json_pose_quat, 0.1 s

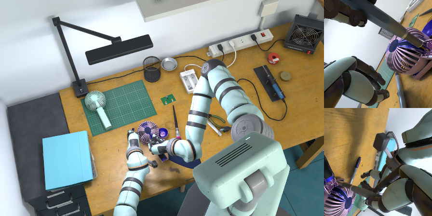R 376 -229 128, 57 -59 -57, 65 75 -12, 2, tips 15 29 105, 13 50 106, 6 37 54. L 478 -218 54, 42 -23 -88, -43 81 -41, 9, tips 12 -29 104, 17 -50 105, 4 -50 105. Camera 103 288 1460, 20 -44 -88, -91 -42 0
{"right": {"position": [0.376, -0.229, 0.128], "rotation": [0.410, 0.282, 0.841, -0.211], "gripper": 0.002, "thumb": [0.015, 0.029, 0.105], "index": [0.013, 0.050, 0.106], "middle": [0.006, 0.037, 0.054]}, "left": {"position": [0.478, -0.218, 0.054], "rotation": [0.177, -0.261, 0.934, -0.170], "gripper": 0.009, "thumb": [0.012, -0.029, 0.104], "index": [0.017, -0.050, 0.105], "middle": [0.004, -0.050, 0.105]}}

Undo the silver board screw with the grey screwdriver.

{"right": {"gripper": 0.000, "thumb": [0.015, 0.036, 0.103], "index": [0.014, 0.041, 0.104]}, "left": {"position": [0.478, -0.218, 0.053], "gripper": 0.008, "index": [0.018, -0.050, 0.106], "middle": [0.004, -0.050, 0.106]}}
